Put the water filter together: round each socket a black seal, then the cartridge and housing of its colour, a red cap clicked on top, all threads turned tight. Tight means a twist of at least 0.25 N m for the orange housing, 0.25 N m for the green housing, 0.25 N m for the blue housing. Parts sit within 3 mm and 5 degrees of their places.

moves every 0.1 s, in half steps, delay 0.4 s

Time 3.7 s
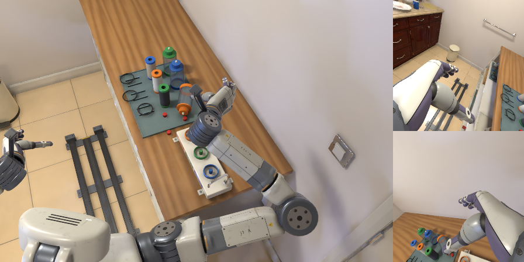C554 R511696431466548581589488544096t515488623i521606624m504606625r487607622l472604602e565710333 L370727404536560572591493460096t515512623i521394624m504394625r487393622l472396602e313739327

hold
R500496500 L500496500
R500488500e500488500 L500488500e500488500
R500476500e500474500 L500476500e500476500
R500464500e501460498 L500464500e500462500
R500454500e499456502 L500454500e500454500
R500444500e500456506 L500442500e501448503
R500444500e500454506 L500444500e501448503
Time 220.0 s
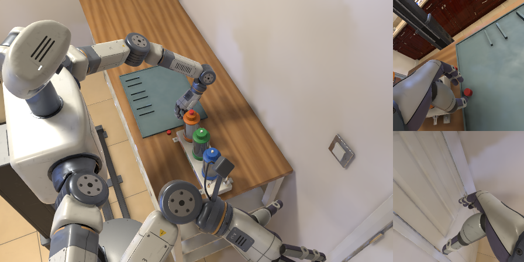C554 R545650300582548532542488410096t515488623i521606624m504606625r487607622l472604602e447663249 L489804492500600500582500557034t515477625i524429625m507428626r490459566l479461559e444715495

hold
hold
Lt500493500i500506500m500507500
Lt500487500i500512500m500513500
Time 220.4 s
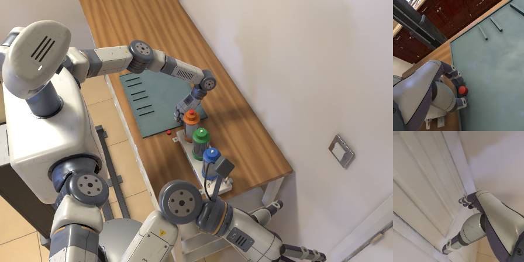C554 R545650300582548532542488410096t515488623i521606624m504606625r487607622l472604602e447663249 L489810492500600499584501554034t515477625i524429625m507428626r490459566l479461559e447719490

Lt500491500i500510500m500510500
Lt501495499i499503499m500503499r500500499
Lt501491497i499504498m499503498r500500497l500500498
Lt501488496i499505498m499504497
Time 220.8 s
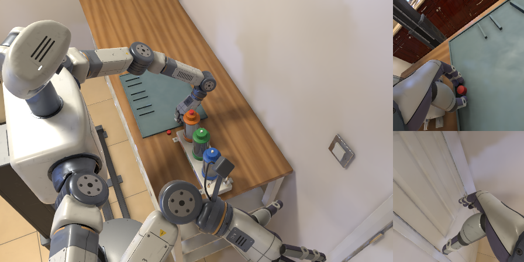C554 R545650300582548532542488410096t515488623i521606624m504606625r487607622l472604602e447663249 L489811492500600500584500554021t515471625i524435626m507435626r490459566l479461559e447719490

Lr500500497l501500497
Lr500500497
Lr500500497l501499497
Li499506498r500500497
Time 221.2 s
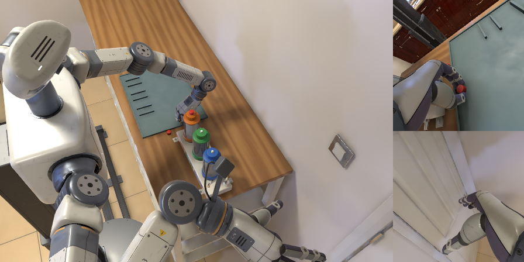C554 R545650300582548532542488410096t515488623i521606624m504606625r487607622l472604602e447663249 L489811492500600500584500554013t515466624i524438625m506439625r490459564l479461558e447719490

Lm500504499r500500497l500500498
Ll500500498
L500488500r500499497
L500464500500498500500
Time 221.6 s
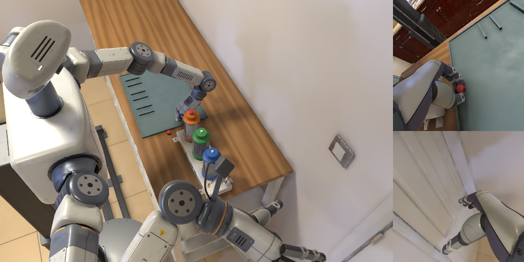C554 R545650300582548532542488410096t515488623i521606624m504606625r487607622l472604602e447663249 L489811492500600500584500554012t515466624i524438625m506439624r490459560l479460554e447719490

L499436502500488500500l500499499
L500414500500474500500e464446558
L500400500500464500500r499499499l500499499e457442560
L500392500500458500500e452440558
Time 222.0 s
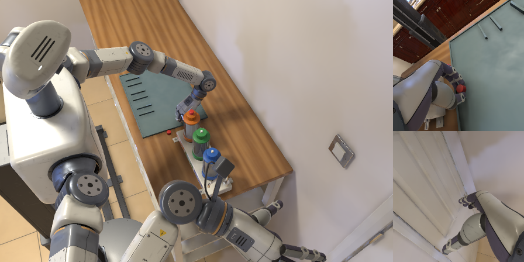C554 R545650300582548532542488410096t515488623i521606624m504606625r487607622l472604602e447663249 L489808492500600500584500555012t515466624i524438625m506439625r491459557l479460552e445717493

L500392500500458500500e450446551
L500390500500456500500e449446546
L509394492497458501500e462452534
L525396481497460501500
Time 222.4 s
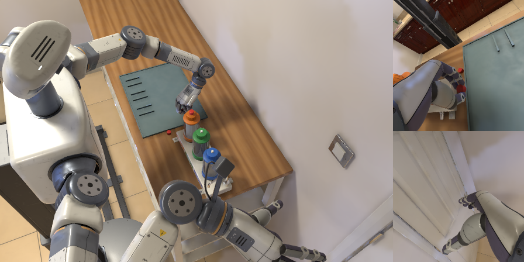C554 R545650300582548532542488410096t515488623i521606624m504606625r487607622l472604602e447663249 L489790492500600500570500571012t515466624i524438625m506439625r490458556l478459551e437707504

L549414461500468500500
L573442444500478500500
L586470425t500491498r500499500l500499500
L586486411500502500500e585500446
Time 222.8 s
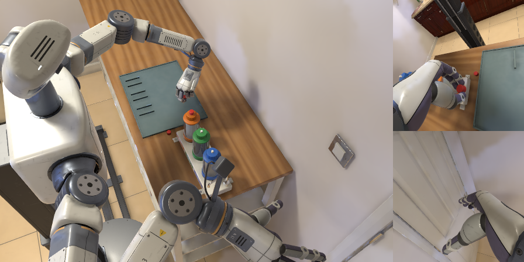C554 R545650300582548532542488410096t515488623i521606624m504606625r487607622l472604602e447663249 L492766490500600500545500589012t515466624i524438625m506439625r490458556l478459551e430697511

L567494398500512500500e577498445
L541496387500522500500e566498448
L512498382500528500500e548504457
L488496382501534498500t500494498i499504499m501502499e537502466
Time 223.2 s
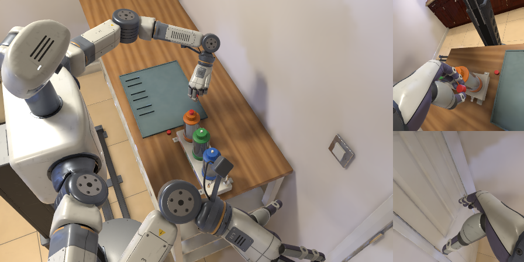C554 R545650300582548532542488410096t515488623i521606624m504606625r487607622l472604602e447663249 L505760478500600500539500592013t514466624i524439625m506439625r490457556l478458551e441695505

L477498389498534499500e529504470
L478498406498530499500e526502473
L484500434500520500500t501493498
L492500468500510500500
